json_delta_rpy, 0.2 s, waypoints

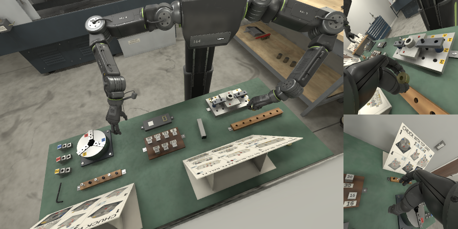R 463 -461 205, 0 0 -100, 94 -34 0, 65, tips 13 0 104, 20 78 105, 5 78 105, -8 34 56, -18 33 50. L 357 236 89, 1 1 -100, 25 97 1, 25, tips 12 -19 104, 20 -57 105, 5 -57 105, -8 -35 48, -18 -33 44. Base. Camera 842 -196 815, -56 -4 -83, 6 99 -8

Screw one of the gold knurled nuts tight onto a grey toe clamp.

{"right": {"position": {"x": 0.1, "y": -0.1, "z": 0.1}, "thumb": {"thumb_x": 0.1, "thumb_y": -0.2, "thumb_z": 0.0}, "middle": {"middle_x": 0.0, "middle_y": 0.1, "middle_z": 0.0}, "ring": {"ring_x": -0.1, "ring_y": 0.8, "ring_z": -0.1}, "little": {"little_x": 0.3, "little_y": 0.0, "little_z": 0.1}}, "left": {"position": {"x": -56.0, "y": -18.5, "z": 18.6}, "rotation": {"roll": -0.4, "pitch": 0.5, "yaw": -0.1}, "grip": 0.13, "thumb": {"thumb_x": 1.1, "thumb_y": -12.9, "thumb_z": -3.0}, "index": {"index_x": -0.9, "index_y": 6.3, "index_z": -1.5}, "middle": {"middle_x": -0.3, "middle_y": 4.0, "middle_z": -1.7}, "ring": {"ring_x": -1.0, "ring_y": -1.0, "ring_z": -1.0}, "little": {"little_x": 0.0, "little_y": -1.0, "little_z": -1.0}}, "base": {"forward": -0.1, "left": 0.1, "turn_left": 0.0}}
